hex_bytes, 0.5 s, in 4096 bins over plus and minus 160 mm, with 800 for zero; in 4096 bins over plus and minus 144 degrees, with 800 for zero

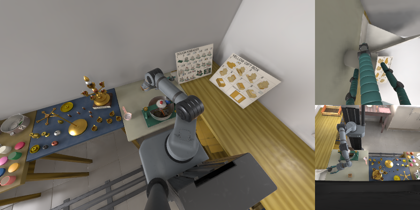R 141 757 757, 77 34 54, -23 -64 73, 88. Base. Head -22 58. Camera 822, 0 85 53, 100 0 0

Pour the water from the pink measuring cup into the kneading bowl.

7C57FC3A182581F7F3636800800800800800
